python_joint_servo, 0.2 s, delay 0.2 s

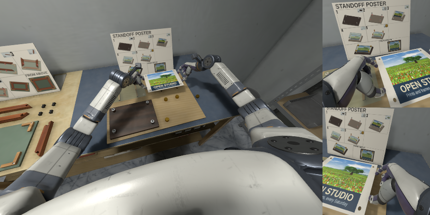R joints 39 45 -28 78 71 -57 22, 662 -305 84, 2 54 -84, 100 -7 -3, 40, tips 11 7 124, 20 88 125, 6 35 72, -9 35 64, -20 36 58. L joints 46 12 -47 82 29 -62 63, 658 -43 83, 3 -54 -84, -100 -8 2, 42, tips 16 -5 124, 22 -88 126, 5 -36 72, -9 -34 63, -20 -35 59. Torso joints 704. Base. Head -15 56. Camera 118 -19 583, 54 -14 -83, -26 -97 0
right.servo_j([0.673, 0.778, -0.489, 1.359, 1.234, -0.993, 0.384])
right.gripper.move(0.040)
right.move_thumb(0.011, 0.007, 0.124)
right.move_index(0.020, 0.088, 0.125)
right.move_middle(0.006, 0.035, 0.072)
right.move_ring(-0.009, 0.035, 0.064)
right.move_little(-0.020, 0.036, 0.058)
left.servo_j([0.804, 0.201, -0.819, 1.436, 0.509, -1.078, 1.098])
left.gripper.move(0.042)
left.move_thumb(0.016, -0.005, 0.124)
left.move_index(0.022, -0.088, 0.126)
left.move_middle(0.005, -0.036, 0.072)
left.move_ring(-0.009, -0.034, 0.063)
left.move_little(-0.020, -0.035, 0.059)
torso.move(0.704)
base.move(0.000, 0.000, 0.000)
head.move(-0.262, 0.979)

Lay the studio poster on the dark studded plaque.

right.servo_j([0.549, 0.815, -0.528, 1.682, 1.071, -0.968, 0.687])
right.gripper.move(0.037)
right.move_thumb(0.014, 0.008, 0.124)
right.move_index(0.022, 0.086, 0.126)
right.move_middle(0.006, 0.036, 0.071)
right.move_ring(-0.009, 0.035, 0.063)
right.move_little(-0.019, 0.036, 0.058)
left.servo_j([0.670, 0.406, -0.760, 1.730, 0.567, -1.134, 1.110])
left.gripper.move(0.041)
left.move_thumb(0.021, -0.005, 0.124)
left.move_index(0.024, -0.087, 0.126)
left.move_ring(-0.009, -0.034, 0.064)
